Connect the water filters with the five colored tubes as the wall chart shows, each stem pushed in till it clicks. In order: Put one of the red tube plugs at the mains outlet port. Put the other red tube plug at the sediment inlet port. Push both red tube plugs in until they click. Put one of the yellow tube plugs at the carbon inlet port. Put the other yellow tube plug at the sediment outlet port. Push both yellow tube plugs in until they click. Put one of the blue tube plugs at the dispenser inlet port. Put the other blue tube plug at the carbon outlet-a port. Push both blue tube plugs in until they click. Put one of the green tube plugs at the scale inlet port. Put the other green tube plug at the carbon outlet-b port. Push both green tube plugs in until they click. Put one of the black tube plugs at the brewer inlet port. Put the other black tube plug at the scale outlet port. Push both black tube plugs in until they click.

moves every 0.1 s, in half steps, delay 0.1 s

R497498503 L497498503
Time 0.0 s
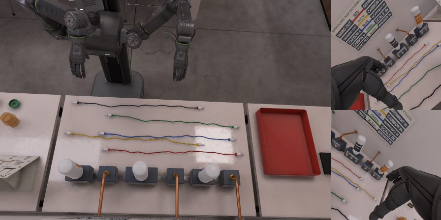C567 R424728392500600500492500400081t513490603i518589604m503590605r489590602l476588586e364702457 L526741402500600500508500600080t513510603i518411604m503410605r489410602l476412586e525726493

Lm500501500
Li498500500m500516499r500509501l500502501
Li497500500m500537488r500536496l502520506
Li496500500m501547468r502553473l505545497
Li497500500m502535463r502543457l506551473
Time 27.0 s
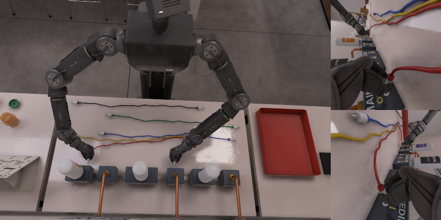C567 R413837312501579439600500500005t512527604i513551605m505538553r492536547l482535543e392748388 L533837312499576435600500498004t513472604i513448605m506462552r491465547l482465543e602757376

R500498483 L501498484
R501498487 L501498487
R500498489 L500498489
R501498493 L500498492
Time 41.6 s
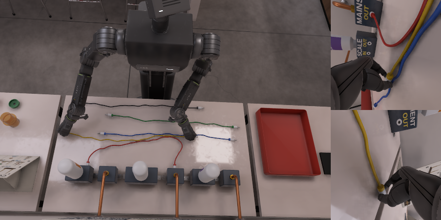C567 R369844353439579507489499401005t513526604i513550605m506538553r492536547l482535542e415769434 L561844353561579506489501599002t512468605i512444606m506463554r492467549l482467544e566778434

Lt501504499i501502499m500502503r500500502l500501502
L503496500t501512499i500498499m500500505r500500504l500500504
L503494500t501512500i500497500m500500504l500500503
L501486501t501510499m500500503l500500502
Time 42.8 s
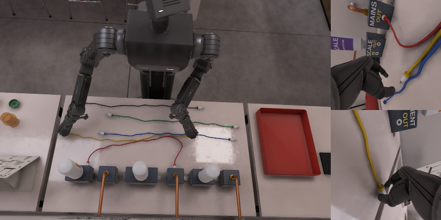C567 R369844353439579507489499401005t513526604i513550605m506538553r492536547l482535542e415769434 L561832353561579506489500599015t513480604i513441606m506464562r491466555l482467550e567776438

hold
Rt500508497 L501514499501508499500
L500528497501516499500e524498493
L500548497500522500500
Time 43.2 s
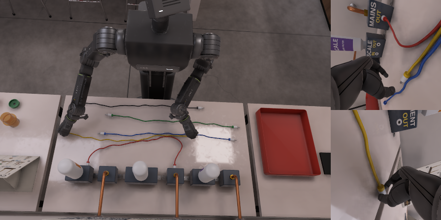C567 R369844353439579507489499401005t512526604i513550605m506538553r492536547l482535542e415769434 L561834353562579504493500600015t513480604i513441606m506464562r491466555l482467550e568776437

L501560499500522500500
L503558497500516500500
L501544499
L500524500
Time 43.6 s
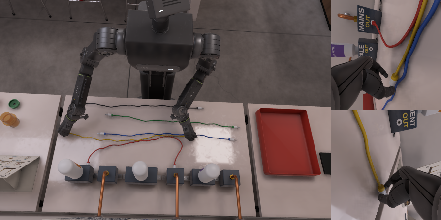C567 R369844353439579507489499401005t512526604i513550605m506538553r492536547l482535542e415769434 L561843352562578498504500600015t513480604i513441606m506464562r491466555l482467550e571776435

hold
hold
hold
L501498501t500498500i500504500
L501496501t500496500i500506500
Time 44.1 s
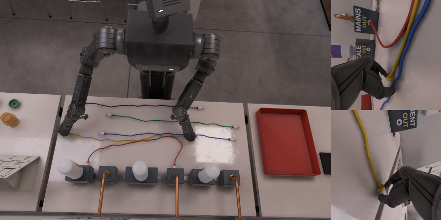C567 R369844353439579507489499401005t512526604i513550605m506538553r492536547l482535542e415769434 L561844352562578498504500600014t513480604i512442606m506464562r491466555l482467550e571777434

Lt500496500i500506500
L501498499t500496500i501506500
Lt500496500i501506500
Lt500496500i501507500
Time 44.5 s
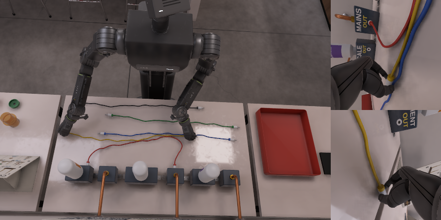C567 R369844353439579507489499401005t512526604i513550605m506538553r492536547l482535542e415769434 L561844352562578498504500600007t513476605i513448606m506464562r491466555l482467550e571777434

Lt500495500i500501499
Lt500494500
Lt500493500
Lt500492499
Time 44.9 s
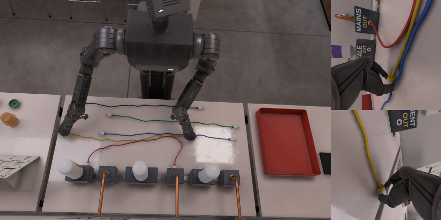C567 R369844353439579507489499401005t512526604i513550605m506538553r492536547l482535542e415769434 L561844352562578498504500600006t512474606i513447606m506464562r491466555l482467550e571777434

Lt500491499
Li500502500
Lt501492497i501507498
Lt502487496i502513497m500500498r500500498l500500498
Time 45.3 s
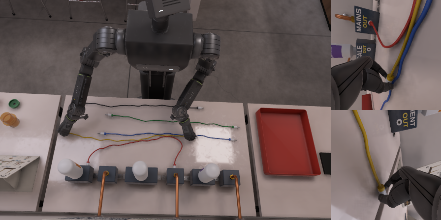C567 R369844353439579507489499401005t512526604i513550605m506538553r492536547l482535542e415769434 L561844352562578498504500600004t512471606i512446606m506464562r491466555l482467550e571777434

Lt502486495m500500497l501500498
Lr500500498
Lt502487496i502512496m500500497r500500498l501500498
Lr500500498
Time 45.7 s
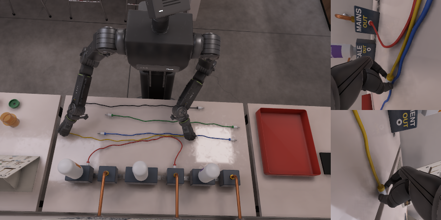C567 R369844353439579507489499401005t512526604i513550605m506538553r492536547l482535542e415769434 L561844352562578498504500600003t512471605i513447606m506464559r491466553l483467548e571777434

Lm500500497r500500498l500500498
Lr500500498l500500498
hold
R500496500 L501498501m500500497r500500498l500500498
R501484501500494500500 L501484501500504500500
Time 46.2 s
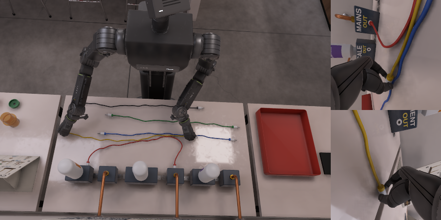C567 R369844353439579507489499401005t512526604i513550605m506538553r492536547l482535542e415769434 L561844352562578498504500600003t512471605i513447606m506464555r492466550l482467545e571777434

R501470501500486500500 L501468501500512500500
R501458501500474500500 L499454501500522500500m500499499r500499498l500499499
R503454503500464500500 L492448500500532500500
R508456500500458500500 L476456493500538500500
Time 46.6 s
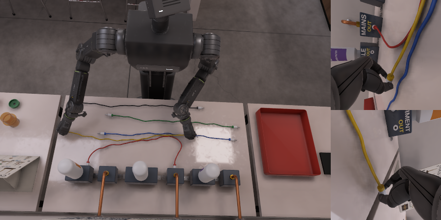C567 R369838353439579498502500400005t512526604i513550605m506538553r492536547l482535542e408762438 L560837352561579491515500599003t512471605i513447606m506463553r492466548l482466544e577774437

R514464494500454500500 L460468486500542500500
R524476484500454500500 L446482478500542500500
R531484477500454500500 L440490475501542501500
R535488473500454500500 L436492474501542501500e521506464
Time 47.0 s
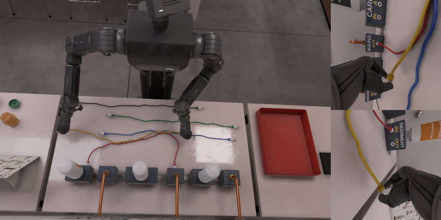C567 R373833350441579482529500404005t512526604i513550605m506538553r492536547l482535542e399753439 L551832348557578476540499592003t512471605i513447606m506463553r492466548l482466544e582774435

R536490474500454500500 L436492474500544503500e522506460
R538490473501454499500 L435492475499544501500e519506457
R538490473500454497500 L437494475499542501500
R536490471499454499500 L436494474501542501500
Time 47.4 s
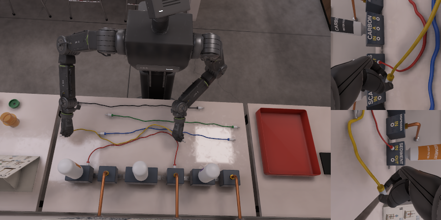C567 R379831344449579466555500416005t512526604i513550605m506538553r492536547l482535542e392747434 L539831343549578462562500578003t512471605i513447606m506463553r492466548l482466544e585775428

R534492471500452500500 L436494474501542501500
R535490470500452500500 L436492474501544501500
R535490470500454500500t502508499 L436492474500544503500
R536490471500454500500 L437494472500544503500
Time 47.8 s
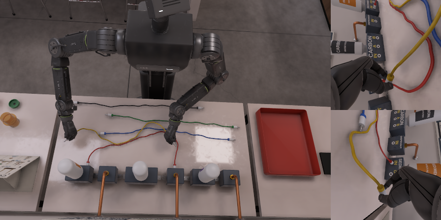C567 R386830339460579453576500435006t512526604i513550605m506538553r492536547l482535542e386743426 L527830338537579451580499559003t512471605i513447606m506463553r492466548l482466544e586776418

R536490471500454500500 L439494474500542503500
R534490471501454499500 L437492472501542501500
R532494470500454497500 L437494472501542501500
R528502471500454500500 L439498471501544501500
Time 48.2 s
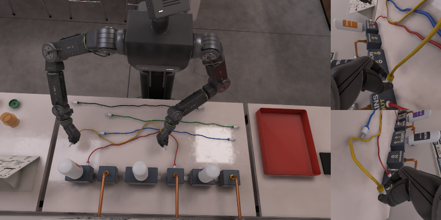C567 R392828333475579444591500459006t512526605i513550605m506538553r492536547l482535542e383740417 L515829333523579443593499537003t512471605i513447606m506463553r492466548l482466544e587776405

R525512471500454500500 L443504472501544501500
R524520470500454500500 L449514470501542501500
R522524471500456500500 L457526469501540501500
R520522477500462500500 L469528472500534503500
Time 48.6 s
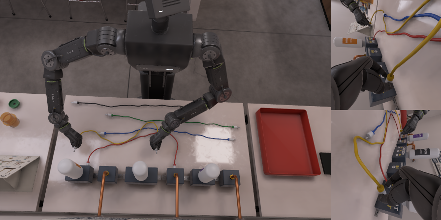C567 R397832327492578438599500486006t512526605i513550605m506538553r492536547l482535542e386744407 L505831328508579439599499512003t512471605i513447606m506463553r492466548l482466544e587774390

R514516483500472500500 L480524480500526503500
R508508491500484500500 L491514489
hold
L500500500500502500500
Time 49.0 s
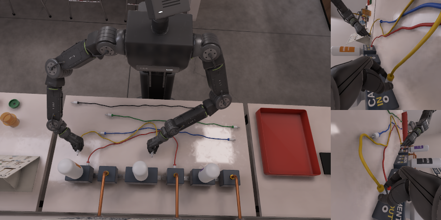C567 R399834325500578438600499499006t512526605i513550605m506538553r492536547l482535542e388748402 L502835325500579438600500501003t512471605i513447606m506463553r492466548l482466544e586772383

hold
hold
hold
hold
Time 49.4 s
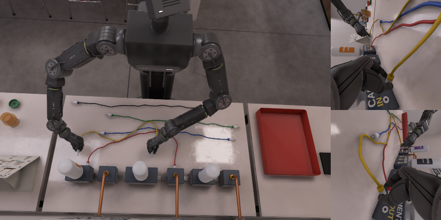C567 R399834325500578438600499499006t512526605i513550605m506538553r492536547l482535542e388748402 L502834324500579438600500500003t512471605i513447606m506463553r492466548l482466544e586771383

hold
L501498504
hold
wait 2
R503502483503502500500 L503502483501496501500
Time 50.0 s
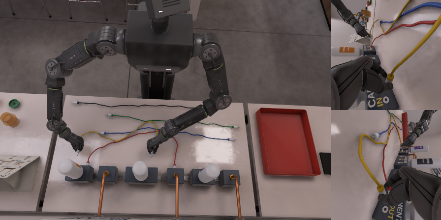C567 R399834325500578438600499499006t512526605i513550605m506538553r492536547l482535542e388748402 L502834325500579438600500500003t512471605i513447606m506463553r492466548l482466544e586771383

R502506463 L505506463503494500500
R502512446503502500500 L506512445
R501512439 L506512439
R501508448501502501500 L506508448
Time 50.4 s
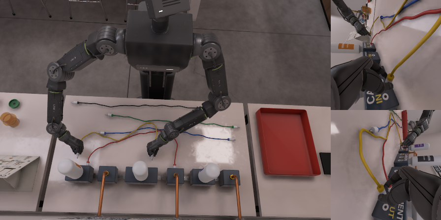C567 R399836318500579439600499498006t512526605i513550605m506538553r492536547l482535542e393752394 L502836318502580439600500503003t512471605i513447606m506463553r492466548l482466544e583770377

R502502460 L504502459
R503498475 L503498475
R503496483 L503498483
R501498487 L501498487
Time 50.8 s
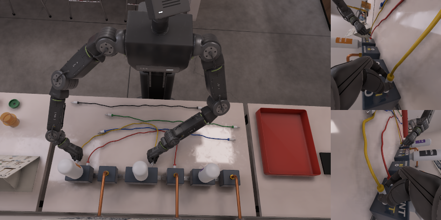C567 R399837311499580440600499498006t513526605i513550605m506538553r492536547l482535542e396753388 L503837311502580439600500503003t512471605i513447606m506463553r492466548l482466544e581768372

R503498489 L501498490
R501498493 L501498493
hold
hold
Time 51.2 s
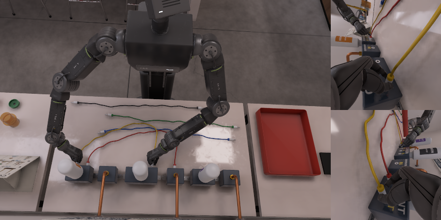C567 R399837309499580440600500498006t513526605i513550605m506538553r492536547l482535542e397754387 L503837309502580439600500503003t512471605i513447606m506463553r492466548l482466544e581768371

hold
hold
Rt501515494i503486494m500500501l500500501 Lt502480493i503518494r500499500l500499500
R501498499t502524490i504478490 L501500499t504472488i505526489
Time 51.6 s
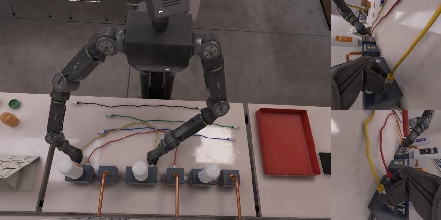C567 R399837309499580440600500498006t513526605i513550605m506538553r492536547l482535542e397754387 L503837309502580439600500503003t512471605i513447606m506463553r492466548l482466543e581768371

R500498497t502526489i504476488 Lt504471486i505528487r500499500
R501498496i504476488m500500499 L501500496
R501498490 L503500491r500499499l500500499
R501498484 L504500484
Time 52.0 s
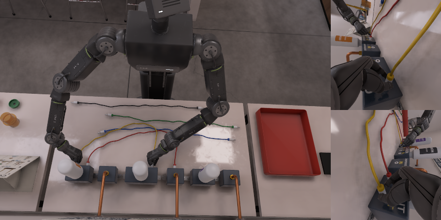C567 R399837309499580440600500498004t513527604i514549605m506538553r492536547l481535543e398754385 L503837308502580439600500503001t513469605i513447606m506463553r492465548l481465543e580767370

R501498479 L504500479
R501500476 L504500476
R503500480 L504500482
hold
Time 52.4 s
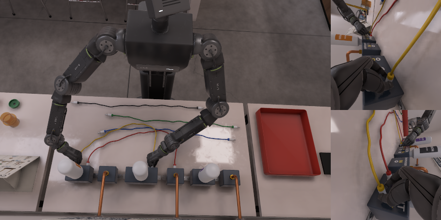C567 R399837306499580440600499498004t514527604i513549605m506538553r492536547l481535543e401755381 L502837306502580440600500502001t515469605i513447606m506463553r492464547l481465543e579766368

R500498489 Lt500472487
hold
hold
R501498493t500519493i503481492 L503502494t500479491i504522491
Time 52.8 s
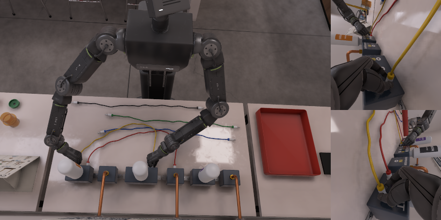C567 R398837306499580440600500498004t514527604i513549605m506538553r492536547l481535543e401755381 L503837306501580440600500502001t514469605i513447606m506463553r492464547l481465543e579766367

R501498499t500507498i501493498 L504502499t500492498i501508498
R501500501t500499500i498500500 L504502501t500501500i500499500
R503500508t499499500i496501500 L504502504i500499500
R503500517t499498500i498501500 L504502516t500501500i500498500
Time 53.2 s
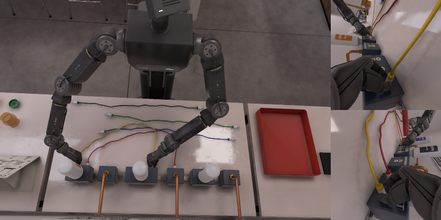C567 R398837306499580440600500498007t515525604i514551605m506538553r492536547l481535543e400754382 L503837306502580440600500502004t514471605i513445606m506463553r492464547l481465542e579766368

R503500528t500498500i500502500 L503500528t500502500i500498500
R503498542t500498499i499503499 L501500542t500507499i500496499m500500501r500501501l500500501
R503498548t501498499i500503499 L501500548t499507499m500501505
R503498537t500499500m500500502r500499502l500500501 L500500534t499505499i500499499m500500505r500502505l500501503
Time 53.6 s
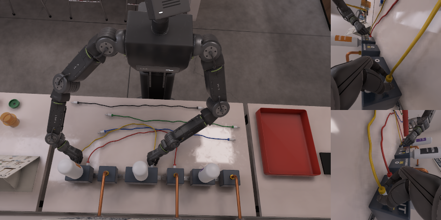C567 R399837311499580440600500498010t514523604i513553605m506538553r492536547l481535543e396753389 L503837310502580440600500503010t514475605i512442606m506463554r492464547l481465543e581769373

Rt499500501i500502501m500499506r500499503l501498503 Lt499502500i500502500m499500505r500501504l501502505
Rm500498506l500499503 L501500504t499500500i500503500m499500505
Rr500499505l501499504 Lm500500502r500500502l500500503
Rm500499503l500499503 Lm500500502l500500501
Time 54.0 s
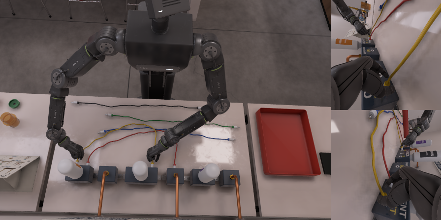C567 R399838314499580440600500498011t513522605i513556606m506536558r492535550l482534546e395753391 L503838313502580439600500503012t513478604i513443605m505464561r492466552l482467548e582769375

Rr500499504 Lm500500502r500500502l500500501
Rl500499502 Ll501500501
R501498504m500500502 Lm500500501r500500502
R501498504 Ll500500501
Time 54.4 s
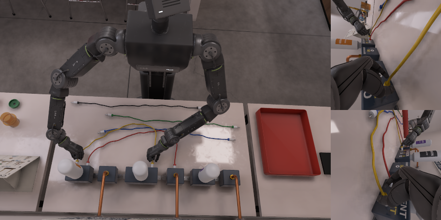C567 R399837314499580440600500498011t513523605i513556606m506536560r492534555l482532549e395753391 L503837314502580439600500503011t513478604i513443605m505464562r492466554l482467549e582769375

Rm499501501 L501498501
Rm499501501 Lr500500501
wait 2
R503498500t500504500i500496500 Lt500498500i500502500
Rt499506500i500494500 Lt500495500i500505500
R503498497i500493500
